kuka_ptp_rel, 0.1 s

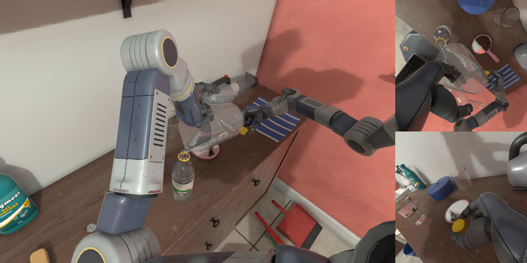R joints 60 40 -57 44 106 -82 -31, 494 -260 84, -24 88 -42, 96 26 0, 14, tips 15 25 125, 15 64 125, 7 45 62, -10 43 56, -22 41 51. L joints 23 66 -49 90 85 -100 143, 473 -16 351, -8 -95 -30, -3 -30 95, 42, tips 16 -19 124, 24 -75 125, 7 -75 125, -10 -43 56, -22 -42 50. Torso joints 649. Camera 192 341 696, 47 -53 -70, -70 -71 7

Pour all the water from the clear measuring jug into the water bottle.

R: GRIP(0.5)
L: GRIP(26.8)
